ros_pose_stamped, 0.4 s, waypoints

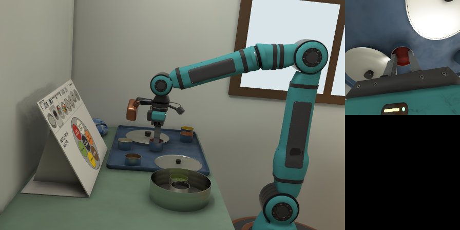R 576 -18 50, 0 1 -100, 4 100 1, 31. Camera 515 1439 511, 1 -97 -24, -99 -3 10
pose: {position: {x: 0.5760, y: -0.0179, z: 0.0495}, orientation: {x: 0.019, y: 1.000, z: 0.003, w: 0.000}}
gripper: {position: 0.0308}

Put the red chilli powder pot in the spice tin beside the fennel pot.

pose: {position: {x: 0.5616, y: 0.0197, z: 0.1184}, orientation: {x: -0.020, y: 1.000, z: 0.003, w: -0.001}}
gripper: {position: 0.0344}
